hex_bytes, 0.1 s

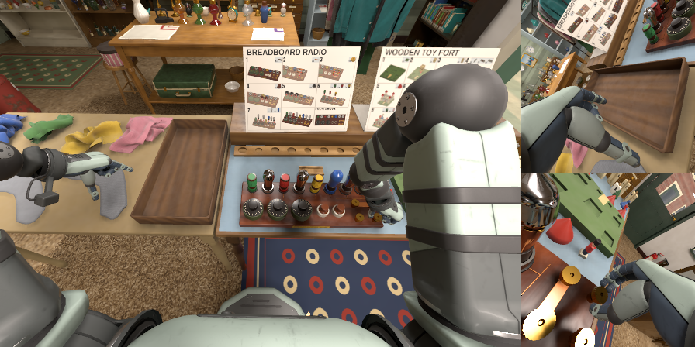R 376 583 260, 0 100 0, 98 0 -22, 29, tips 12 18 104, 20 59 105, 5 60 105, -8 34 55. L -374 422 282, 0 100 0, -52 0 -86, 61, tips 12 11 103, 13 -89 104, 5 -36 62, -9 -34 55. Base. Camera 1397, 0 80 59, 100 -1 0

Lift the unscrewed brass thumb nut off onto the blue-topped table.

800800800800800800D1680182D80080081180080D81B8018008008008008008008008008003D2800800800800800800800800800800800800800800800
